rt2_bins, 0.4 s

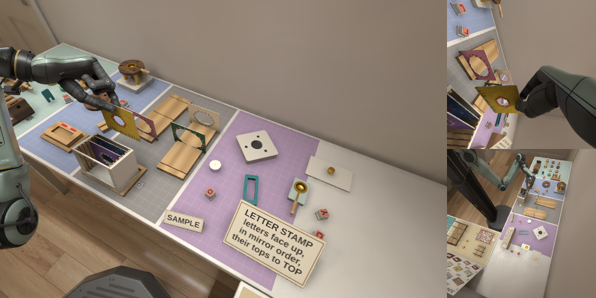R 534 -57 227, -18 -75 -64, 95 -31 9, 0, tips 20 48 148, 22 65 149, 8 54 76, -13 51 68. Base. Camera 155 -409 619, 61 9 -78, 20 -98 5

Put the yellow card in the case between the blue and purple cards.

0 105 152 127 131 129 133 254 128 128 128 128 128 128 128 128 128 128 128 128 128 128 128
